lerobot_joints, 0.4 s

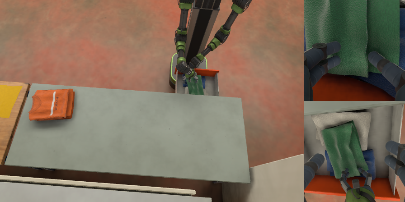R joints -2 17 88 50 -94 98, 589 -99 902, 10 17 -98, 2 -99 -17, 90, tips 0 -54 146, 12 53 147, -12 53 147. L joints -43 6 73 8 -57 127, 430 -49 707, 20 34 -92, 7 -94 -33, 40, tips 0 29 146, 12 -28 146, -12 -28 146. Torso joints 663. Base. Camera 1562 -396 2599, -40 -2 -91, -8 100 2
{"right_j1.pos": -1.7, "right_j2.pos": 16.7, "right_j3.pos": 88.5, "right_j4.pos": 49.9, "right_j5.pos": -94.4, "right_j6.pos": 98.1, "right_grip.pos": 71, "right_thumb_x.pos": 0.0, "right_thumb_y.pos": -54.0, "right_thumb_z.pos": 146.1, "right_index_x.pos": 11.5, "right_index_y.pos": 52.6, "right_index_z.pos": 146.8, "right_middle_x.pos": -11.5, "right_middle_y.pos": 52.7, "right_middle_z.pos": 146.8, "left_j1.pos": -42.8, "left_j2.pos": 6.4, "left_j3.pos": 73.1, "left_j4.pos": 8.4, "left_j5.pos": -57.3, "left_j6.pos": 127.3, "left_grip.pos": 32, "left_thumb_x.pos": 0.0, "left_thumb_y.pos": 29.0, "left_thumb_z.pos": 145.5, "left_index_x.pos": 11.5, "left_index_y.pos": -27.9, "left_index_z.pos": 146.4, "left_middle_x.pos": -11.5, "left_middle_y.pos": -27.8, "left_middle_z.pos": 146.4, "t1.pos": 663.1, "forward.pos": 0.0, "left.pos": 0.0, "turn_left.pos": 0.0}

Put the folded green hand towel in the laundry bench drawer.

{"right_j1.pos": -1.7, "right_j2.pos": 16.7, "right_j3.pos": 88.6, "right_j4.pos": 49.9, "right_j5.pos": -94.5, "right_j6.pos": 98.1, "right_grip.pos": 71, "right_thumb_x.pos": 0.0, "right_thumb_y.pos": -54.3, "right_thumb_z.pos": 146.0, "right_index_x.pos": 11.5, "right_index_y.pos": 53.0, "right_index_z.pos": 146.8, "right_middle_x.pos": -11.5, "right_middle_y.pos": 53.0, "right_middle_z.pos": 146.7, "left_j1.pos": -42.5, "left_j2.pos": 6.3, "left_j3.pos": 72.0, "left_j4.pos": 8.7, "left_j5.pos": -56.3, "left_j6.pos": 126.7, "left_grip.pos": 32, "left_thumb_x.pos": 0.0, "left_thumb_y.pos": 29.0, "left_thumb_z.pos": 144.9, "left_index_x.pos": 11.5, "left_index_y.pos": -28.2, "left_index_z.pos": 146.5, "left_middle_x.pos": -11.5, "left_middle_y.pos": -28.2, "left_middle_z.pos": 146.5, "t1.pos": 663.0, "forward.pos": 0.0, "left.pos": 0.1, "turn_left.pos": 0.0}
